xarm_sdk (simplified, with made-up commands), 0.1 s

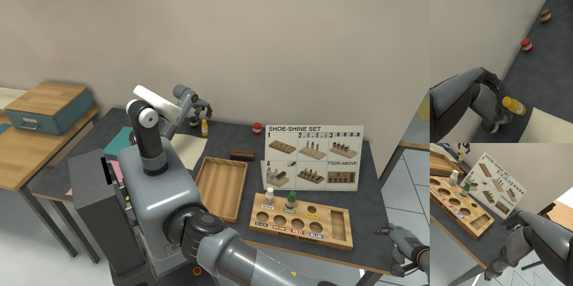R 614 -415 175, 9 15 -98, 51 84 17, 96, tips 17 -13 122, 29 106 123, 6 107 125, -18 107 121. L 447 574 127, 0 0 -100, -97 -23 0, 51, tips 17 -13 124, 27 -81 125, 6 -80 125, -13 -40 67. Base. Camera -25 -545 994, 33 68 -66, 89 -46 -3
right.set_servo_cartesian([614.0, -414.9, 175.4, 170.0, 0.1, 148.5])
right.set_gripper_position(850)
right.move_thumb(16.9, -12.7, 121.9)
right.move_index(29.1, 106.0, 123.5)
right.move_middle(5.6, 107.0, 124.6)
right.move_ring(-18.0, 106.8, 121.1)
left.set_servo_cartesian([446.9, 573.5, 126.6, -179.7, -0.1, -77.0])
left.set_gripper_position(454)
left.move_thumb(17.2, -12.8, 123.6)
left.move_index(26.6, -80.8, 125.0)
left.move_middle(5.6, -80.3, 124.8)
left.move_ring(-13.1, -39.9, 66.9)
base.move(0.0, 0.0, 0.0)

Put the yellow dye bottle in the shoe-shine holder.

right.move_thumb(16.8, -12.7, 121.9)
left.set_servo_cartesian([447.4, 572.5, 105.5, -179.7, -0.1, -76.9])
left.set_gripper_position(413)
left.move_thumb(17.2, -14.8, 123.6)
left.move_index(26.7, -79.0, 125.0)
left.move_middle(5.6, -78.5, 124.8)
left.move_ring(-13.3, -40.3, 66.5)
